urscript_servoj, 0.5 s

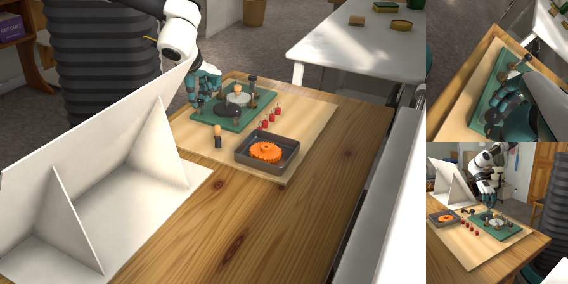R joints -12 59 78 101 -61 -83, 301 -496 62, 0 0 -100, 56 83 0, 24, tips 15 28 124, 24 67 125, 7 67 125, -10 40 66, -21 39 60. Torso joints 427. Base. Camera 305 -1421 550, 3 83 -56, 100 -3 1
servoj([-0.2140, 1.0248, 1.3623, 1.7570, -1.0730, -1.4529])
rq_move(192)
set_thumb([0.015, 0.028, 0.124])
set_index([0.024, 0.067, 0.125])
set_middle([0.007, 0.067, 0.125])
set_ring([-0.010, 0.040, 0.066])
set_little([-0.021, 0.039, 0.060])
set_torso([0.427])
set_base([0.000, 0.000, 0.0000])

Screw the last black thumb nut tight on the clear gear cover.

servoj([-0.5181, 1.1416, 1.6084, 1.6463, -0.5308, -0.8285])
rq_move(254)
set_thumb([0.021, 0.071, 0.103])
set_index([0.021, 0.045, 0.117])
set_middle([0.006, 0.046, 0.115])
set_ring([-0.010, 0.040, 0.063])
set_little([-0.021, 0.039, 0.057])
set_base([0.000, 0.000, -0.0001])
